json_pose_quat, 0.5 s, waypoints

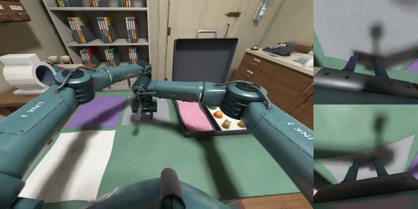R 485 101 15, 20 4 -98, -14 99 1, 44. L 661 127 15, 21 3 -98, -15 99 0, 44. Base. Head 6 40. Camera 113 8 419, 76 7 -64, 10 -100 0
{"right": {"position": [0.485, 0.101, 0.015], "rotation": [0.100, -0.070, 0.992, 0.011], "gripper": 0.044}, "left": {"position": [0.661, 0.127, 0.015], "rotation": [0.104, -0.075, 0.992, 0.006], "gripper": 0.044}, "base": [0.000, 0.000, 0.000], "head": [0.098, 0.701]}

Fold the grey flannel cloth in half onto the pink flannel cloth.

{"right": {"position": [0.485, 0.101, 0.011], "rotation": [0.101, -0.070, 0.992, 0.010], "gripper": 0.039}, "left": {"position": [0.661, 0.127, 0.011], "rotation": [0.100, -0.075, 0.992, 0.007], "gripper": 0.037}}
